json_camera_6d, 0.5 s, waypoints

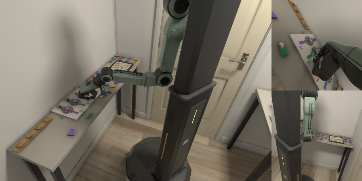R -325 54 1142, -15 62 77, -99 -8 -12, 2, tips 22 40 129, 25 68 131, 8 54 77, -14 52 68. Base. Camera 787, 3 -80 -60
{"arm": {"position": [-0.325, 0.054, 1.142], "rotation": [0.015, 0.781, -0.624, -0.989, -0.079, -0.123], "gripper": 0.002, "thumb": [0.022, 0.040, 0.129], "index": [0.025, 0.068, 0.131], "middle": [0.008, 0.054, 0.077], "ring": [-0.014, 0.052, 0.068]}, "base": [0.000, 0.000, 0.000]}

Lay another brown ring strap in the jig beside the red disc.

{"arm": {"position": [-0.384, 0.026, 1.180], "rotation": [0.556, 0.684, -0.472, -0.788, 0.254, -0.561], "gripper": 0.000, "thumb": [0.024, 0.051, 0.124], "index": [0.027, 0.057, 0.125], "middle": [0.008, 0.054, 0.076], "ring": [-0.014, 0.052, 0.068]}, "base": [0.000, 0.000, 0.000]}
